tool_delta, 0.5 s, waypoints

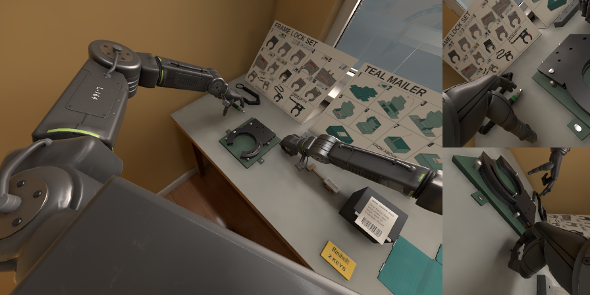R 272 581 351, 18 97 14, -57 -2 82, 0, tips 15 31 91, 16 43 92, 6 37 55, -9 35 49, -18 35 44. L 55 526 539, 0 100 0, -83 0 -56, 81, tips 13 11 103, 20 -89 104, 6 -90 105, -9 -33 55, -18 -33 50. Base. Camera 1368, 0 84 54, 100 0 0

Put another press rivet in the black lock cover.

R499498505503499517501t500502499i501497497m500500502r500500501l501499501 L500500500500500501500t499500500i500500500m500500499r500500500l500500500 B500500500
